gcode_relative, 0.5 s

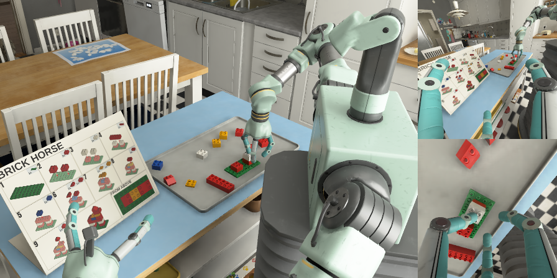R 247 -433 882, 2 -1 -100, -81 58 -2, 45, tips 0 -29 145, 27 16 147, -27 15 146. L 486 233 1116, 11 -98 -14, -91 -16 38, 142, tips 0 82 147, 71 -41 147, -71 -41 147. Base. Camera 203 729 1676, 15 -83 -54, -98 -19 1

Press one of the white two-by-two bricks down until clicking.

T1 G91 G1 X0.9 Y-1.0 Z27.3 A0.0 B0.0 C0.0 S47.9
T1 M100 (thumb) 0.0 -2.4 1.0
T2 G91 G1 X1.0 Y-1.0 Z-0.3
